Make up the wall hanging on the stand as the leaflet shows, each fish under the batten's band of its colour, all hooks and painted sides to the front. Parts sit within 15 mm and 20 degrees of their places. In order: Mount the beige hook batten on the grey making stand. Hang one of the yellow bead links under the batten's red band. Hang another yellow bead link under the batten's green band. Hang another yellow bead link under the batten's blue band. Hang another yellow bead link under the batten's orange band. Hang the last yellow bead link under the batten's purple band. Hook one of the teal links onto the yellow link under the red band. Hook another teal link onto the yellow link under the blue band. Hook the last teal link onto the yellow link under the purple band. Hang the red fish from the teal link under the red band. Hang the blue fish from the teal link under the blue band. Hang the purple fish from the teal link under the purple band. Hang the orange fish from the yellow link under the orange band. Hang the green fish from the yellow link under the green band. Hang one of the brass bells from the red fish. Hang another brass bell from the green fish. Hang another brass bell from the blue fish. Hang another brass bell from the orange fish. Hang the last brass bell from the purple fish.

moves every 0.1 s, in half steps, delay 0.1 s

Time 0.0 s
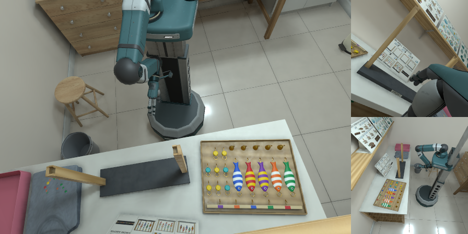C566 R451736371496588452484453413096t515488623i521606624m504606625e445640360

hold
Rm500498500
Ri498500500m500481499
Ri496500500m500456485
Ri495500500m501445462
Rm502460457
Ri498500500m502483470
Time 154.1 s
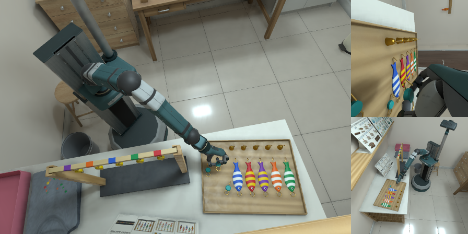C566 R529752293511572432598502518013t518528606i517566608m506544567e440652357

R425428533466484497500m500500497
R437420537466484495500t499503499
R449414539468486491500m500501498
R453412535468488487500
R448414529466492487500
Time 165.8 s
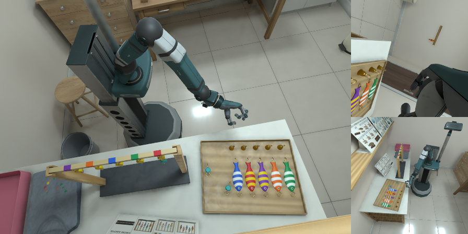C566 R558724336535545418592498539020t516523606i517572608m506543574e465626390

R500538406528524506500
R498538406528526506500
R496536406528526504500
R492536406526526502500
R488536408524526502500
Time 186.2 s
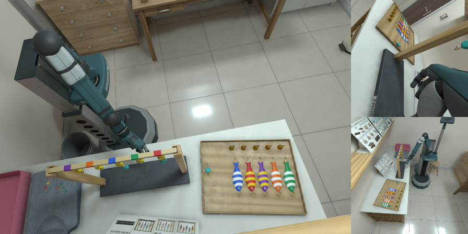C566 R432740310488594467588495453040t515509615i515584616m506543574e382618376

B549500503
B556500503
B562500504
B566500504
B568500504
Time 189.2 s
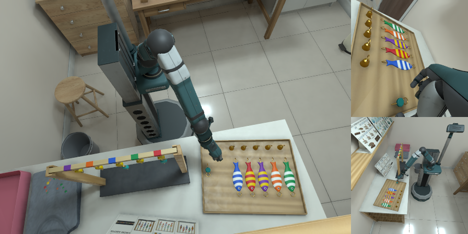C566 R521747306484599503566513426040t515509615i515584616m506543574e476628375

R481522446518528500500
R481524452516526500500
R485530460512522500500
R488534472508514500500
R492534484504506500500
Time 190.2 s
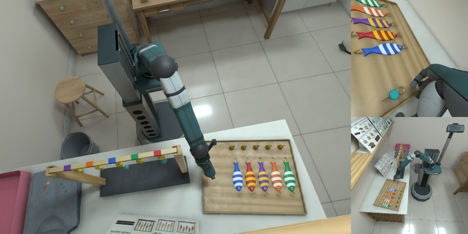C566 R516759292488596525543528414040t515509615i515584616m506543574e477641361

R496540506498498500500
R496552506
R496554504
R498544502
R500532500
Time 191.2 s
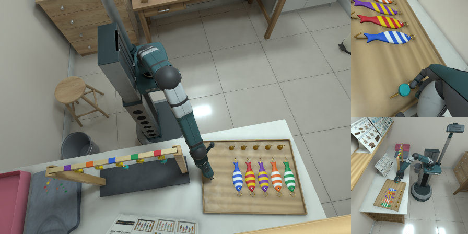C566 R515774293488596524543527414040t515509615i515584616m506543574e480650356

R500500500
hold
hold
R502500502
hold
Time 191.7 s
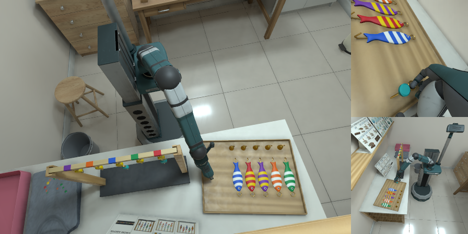C566 R515774293488596524543527414040t515509615i515584616m506543574e480650356

R500500500
hold
R502500500
R514500498500498500500
R526500496500496500500
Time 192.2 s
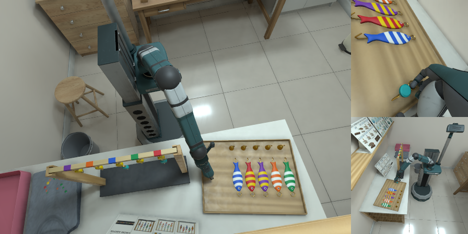C566 R516774293488596524544527414040t515509615i515584616m506543574e480650356

R532500499500496500500
R532500507500494500500
R528500514500494500500
R526500520500494500500
R528500518500494500500
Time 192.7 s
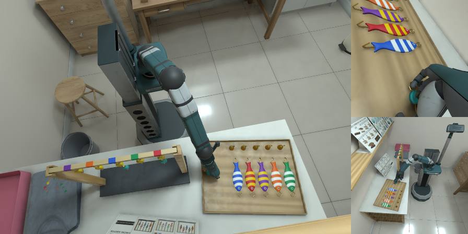C566 R523775294486596524547527416040t515509615i515584616m506543574e483652357

R528500514500494500500
R530500507500494500500
R530500503
R520500500500498500500
hold
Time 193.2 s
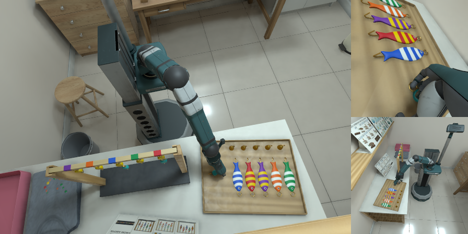C566 R530775296485596523551527419040t515509615i515584616m506543574e487653358

hold
hold
hold
hold
hold
hold
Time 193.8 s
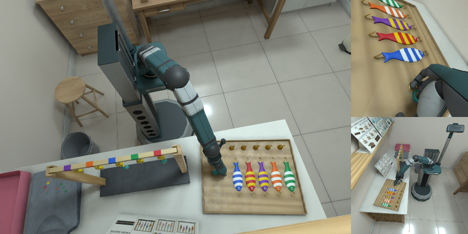C566 R531775296485596523552527419040t515509615i515584616m506543574e487653358

hold
R496490502t500503496i501495492
R494480502t501509495i501493496
R496462500t500508499i500494500m500500499
R502448504t500502495i500497496m500501500
R518436522498496498500t500500495i500499495
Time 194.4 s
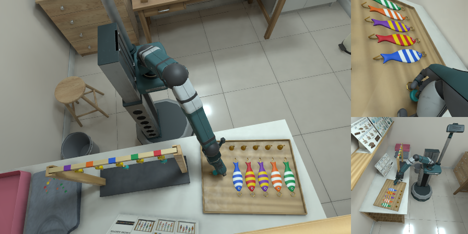C566 R530770297485596523552527419030t516516612i516578613m506543574e486650359

R535434543496490498500m500500501
R551448563496486498500t501503498i501497499
R561466575496482496500i500498499
R563482585494480496500t501509498i502491497m500500498
R560490591494480494500t500502500i500499500m500500499
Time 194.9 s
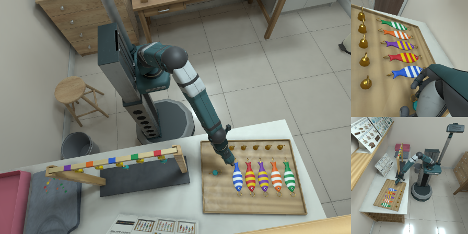C566 R540756308486597518560523423026t516518607i516574607m506544575e488639370

R558494595494480494500t500504499i500496499m500500499
R556496597496480494500t500498501i499503502m500500501
R552498597496480494500
R546498599496480494500
R542496603496478492500i500501500
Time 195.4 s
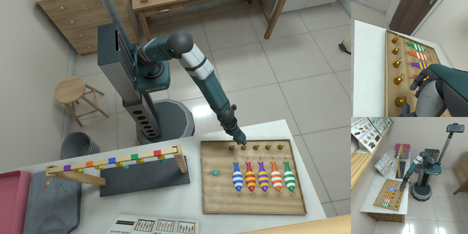C566 R556755332488599510575515435021t516522606i517572608m506544574e493633382

R540498605496478492500
R536498607496478492500
R530498607496478492500
R524496606496480492500
R520496602498480492500
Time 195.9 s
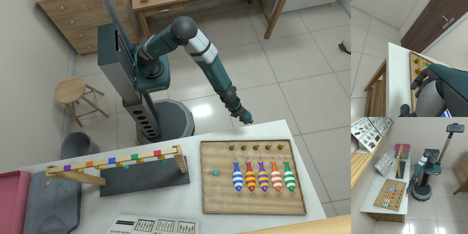C566 R566754358493600503587507451023t517521607i517573608m506544574e496629394

R516498592498482494500
R513498580498484494500
R507498564498488494500
R503500550500490496500
R503500530
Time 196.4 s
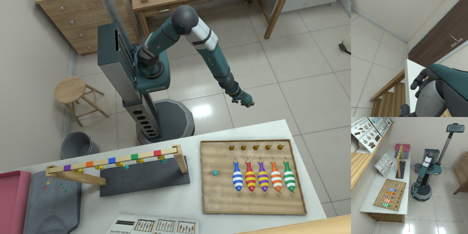C566 R570753379499600500594501465023t517521607i517573608m506544574e497627403

hold
hold
hold
hold
hold
B501500494
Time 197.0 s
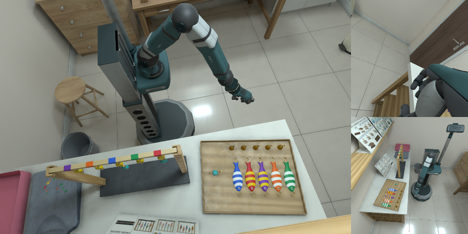C566 R570753383500600500594500467023t517521607i517573608m506544574e497626404

B503500483
B504500470
R500500498 B506500458
B507500448
R500500498 B509499439
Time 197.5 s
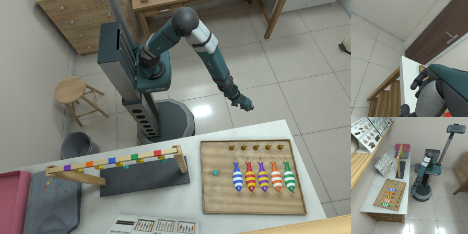C566 R568753370500600500591500458023t517521607i517573608m506544574e498626399

B510499432
R500500498 B511499426
B511499423
B511499421
B511499421
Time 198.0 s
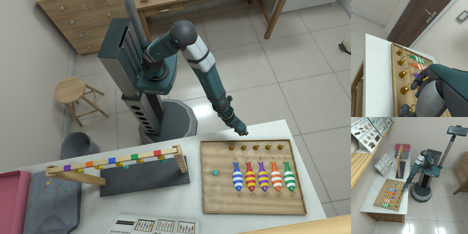C566 R556753336500600500577500436023t517521607i517573608m506544574e496626384

B511499424
B511499429
B510499436
B508499444
B506500454
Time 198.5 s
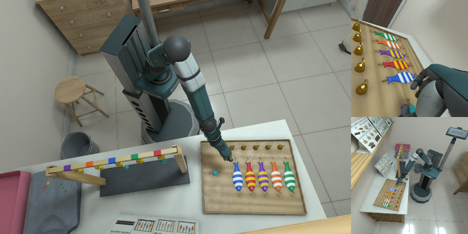C566 R536753307500600500557500418023t517521607i517573608m506544574e490626368

B505500465
R500500502 B504500477
B502500488
R502500502
hold
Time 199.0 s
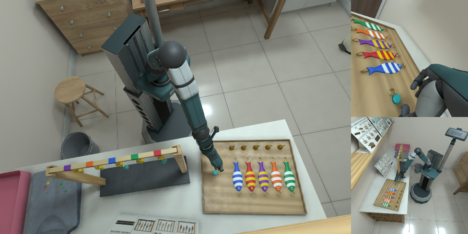C566 R526753298500600500549500413023t517521607i517573608m506544574e486626362

hold
hold
R504512484
R509524470500502500500
R511532458
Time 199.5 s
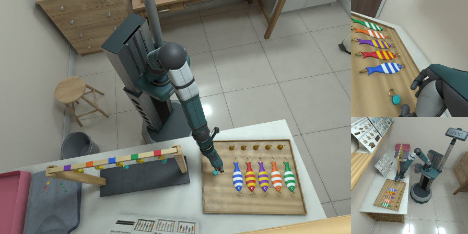C566 R527755296500600500549500413023t517521607i517573608m506544574e486627361

R509534456500502500500
R505534466
R502530480498502500500
R502516492
R500504498
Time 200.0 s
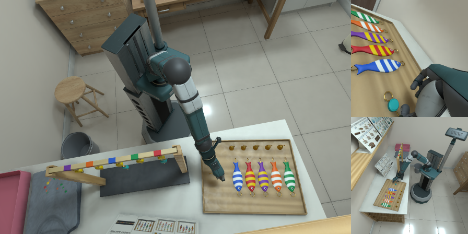C566 R529763288500600500548500412023t517521607i517573608m506544574e489636353

hold
hold
R500522500
R500544502
R500556500500502500500
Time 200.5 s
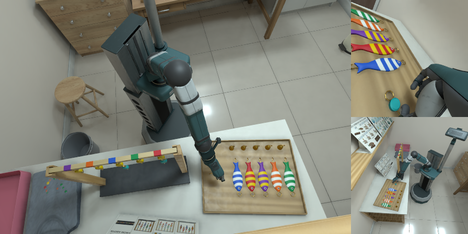C566 R529767288500600500547500412023t517521607i517573608m506544574e490637352

R500556500
R498546500500500500500
R498534502
R500524500
R500518500
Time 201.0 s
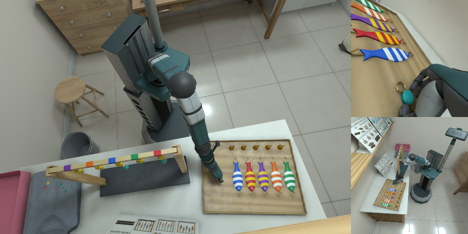C566 R528778288500600500547500412023t517521607i517573608m506544574e493646346

R500512500
hold
hold
Rt500505500i500496501
hold
Rt501505500i501496501
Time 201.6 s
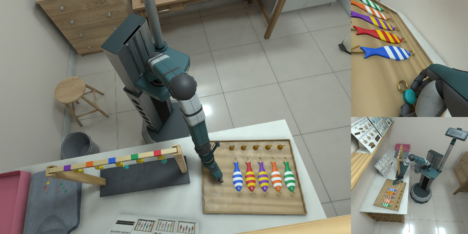C566 R529780287500600500547500412023t517521606i517573607m506544574e494648345

Ri501495501
hold
Rt500497500i500495500
Rt500498500i500499500
Rt500501499i500498499m500500498
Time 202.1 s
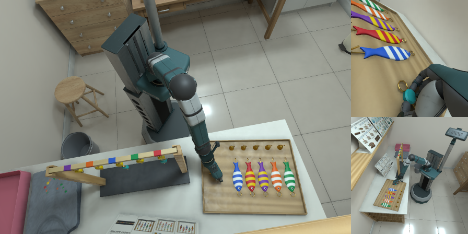C566 R529780287500600500547500412015t517525606i518566607m506544574e494648345

Rt500505499i500497499m500500497
Rt500505499m500500497
Rt501506499i501495499m500500497
Rm500500497
Rm500500497
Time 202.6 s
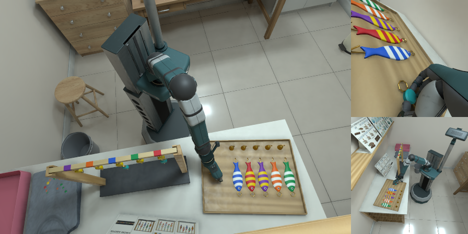C566 R529780287500600500547500412013t517527606i518565607m506544570e494648345

Rt500505499i501494499m500500497
hold
R500496502t500504499m500500497
R500486502i501495499m500500497
R500468500t500503499i500496499m500500497
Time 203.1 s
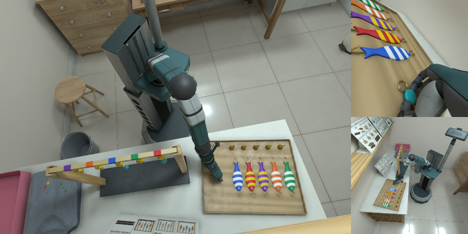C566 R529779288500600500547500412012t517527607i518565608m506544566e494648345

R500448500t500501499i500497499m500501499
R500426498500504498500m500500501
R502406498502506496500m500500503
R504394498502508494500
R502390498502510492500m500500502
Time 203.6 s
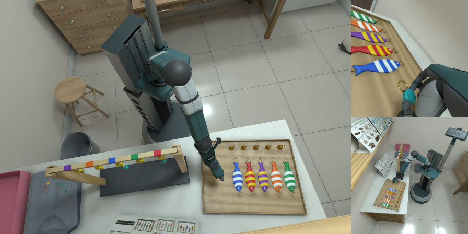C566 R529761287502600500545499410013t518527606i517566608m506544566e490637352

R500390496500512492500
R498390494500512490500t500502499i501496498m500500499
R496388492502514490500
R492388490502514490500m500500498
R488390488500516490500t499501499m500500499
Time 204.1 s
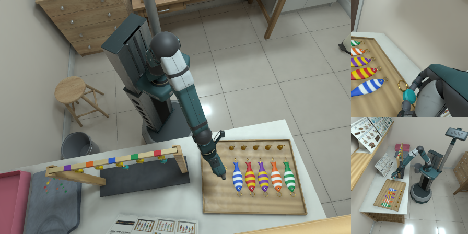C566 R529735286510599500535496406013t518527606i518566608m506544566e481621367

R486392488500516488500i500497499m500500501
R480392486500518488500m500500502
R476392484498518488500
R470394481498518488500
R464398481498520488500
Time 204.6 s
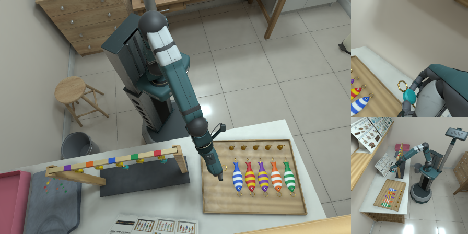C566 R525705283521598497520493402013t517527606i517566608m506544567e472613381

R458400479496520488500
R450402477496522486500
R444406475496524486500
R436412475494524488500
R428418475492524488500
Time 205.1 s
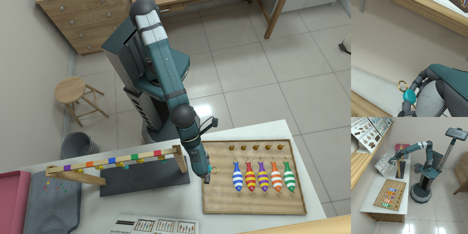C566 R512676277533594487497488401013t517527606i517566608m506544567e465609392

R422422477492524488500
R416426479492526488500
R410432480492526488500
R406438482490526490500i501496498
R402444486488526490500
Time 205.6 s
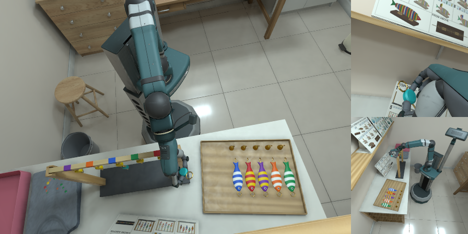C566 R492656271538588472472482406013t517527606i517566608m506544567e461608400

R398450488488528490500t500502500i501495498m500500499
R394454492486528490500t500503499m500500498
R392460498486528492500m500500497
R390466504486528492500
R388474508486528492500m500501498
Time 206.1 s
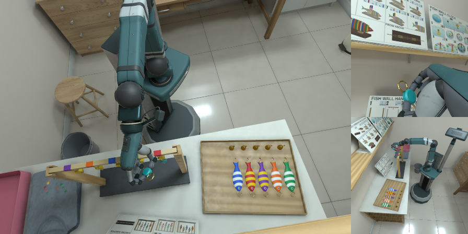C566 R468644269538581455450476416013t517527607i518565608m506544565e459607407

R386480512484528492500
R386488516484530492500
R386496522482528494500
R386506528482530494500
R387516532480530494500
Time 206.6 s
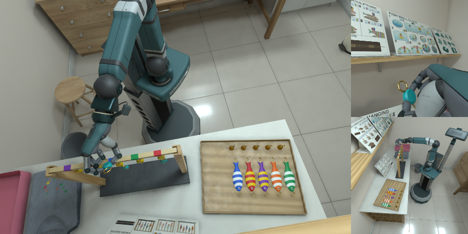C566 R437639274528569433427469438013t517527606i518565608m506545563e460608413

R393528536480528494500
R397540540480528494500
R405554542478526494500
R411568543478524494500
R419580541478522494500
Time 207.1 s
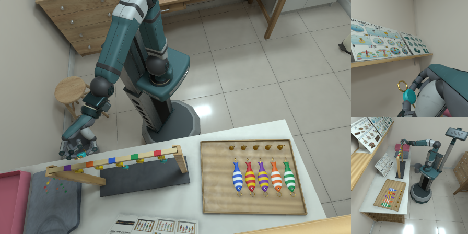C566 R413646282515554417414466462013t517527606i518565608m506545563e463608416

R429590539478520494500
R437598537478518494500
R445600531478516494500
R452604525480512494500
R460608517480510494500
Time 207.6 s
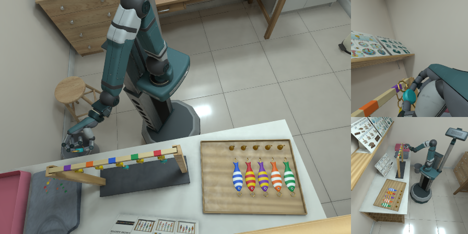C566 R396668292502536407408465484013t517527606i518565608m506545563e457608404

R468602507482506494500
R476590498484504496500
R486568486488500498500t500502499
R494544476492498498500t500500499i500497499m500500501
R500522478m500499502
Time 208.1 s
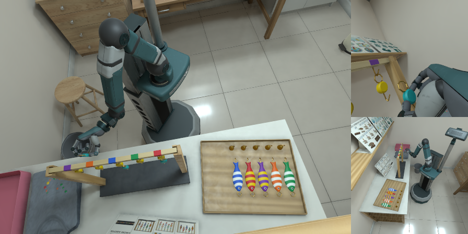C566 R388693292499521402406467494013t517527607i518565608m506545563e439615380

R502508490m500499503
Rt500501500m500499503
R500500500
R500500500500500500500
R500498488
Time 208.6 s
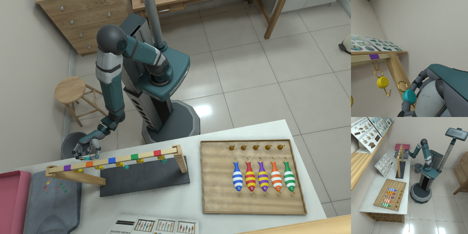C566 R388695290500520402406468494013t517527607i517565608m506544567e436618375

R501496470502496498500
R503498460504496498500
R505500462504496498500
R506502472502496500500
R504504480
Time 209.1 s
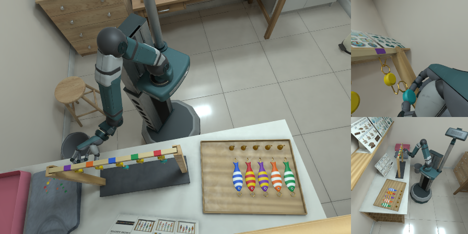C566 R388695283503522402405469490013t517527607i517565608m506544567e437618373

R502508484500498500500
R502514486
R504516490500498500500
R502516492
R502512496
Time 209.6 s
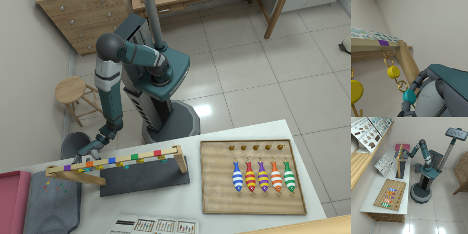C566 R389698278505522403406469488013t517527607i517565608m506544567e435621370

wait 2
R500500500
hold
Ri500499499
Rt501500500i500499500
Rt500498500i500502500
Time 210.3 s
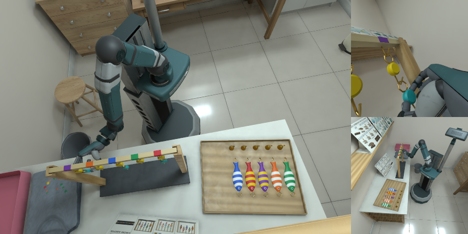C566 R389699278505522403406469488013t517527607i517566608m506544567e435622368

Rt499495501i499504500
Rt498492501i499509500m500500502
Rt499494500m500500504
Rt500497499i500504500m500500505
Rt500500499m500500504
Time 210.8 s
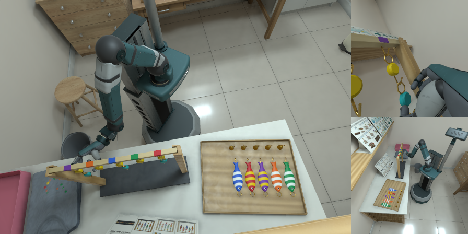C566 R389699278505522403406469488025t516519608i516575608m506544570e435622368

R500500506m500500503
R502498516500502500500
R501492532500504500500
R499486550500506500500
R501466558504506500500
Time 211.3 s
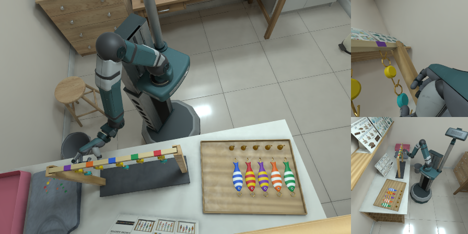C566 R390698282504522402406469489025t516519607i517575608m506544574e435620370

R509434554510504502500
R521410538516500504500
R532398517522496506500
R540396495526490508500
R546398481528486510500
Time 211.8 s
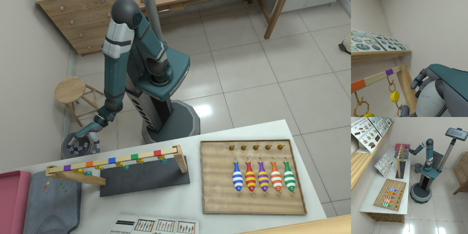C566 R394681292502532405406468487025t516519607i517575608m506544574e450609394

R554404473528484510500
R563410465528480510500
R571420457526478512500
R577434453526476512500
R583448451524474514500
